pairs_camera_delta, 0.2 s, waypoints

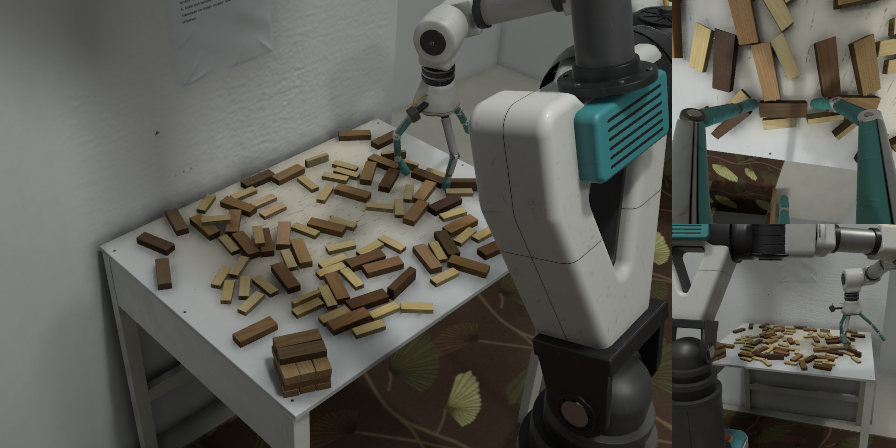R 189 -104 1626, 3 78 63, -40 -57 72, 145, tips 0 -49 200, 43 25 200, -119 69 177. Base. Camera 881, 1 -81 -59

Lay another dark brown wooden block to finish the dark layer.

position x=+0 y=+0 z=+0 grip=-6 thumb thumb_x=+0 thumb_y=+5 thumb_z=+0 index index_x=-5 index_y=-3 index_z=+0 middle middle_x=+0 middle_y=+0 middle_z=+0 | base forward=+0 left=+0 turn_left=+0.0
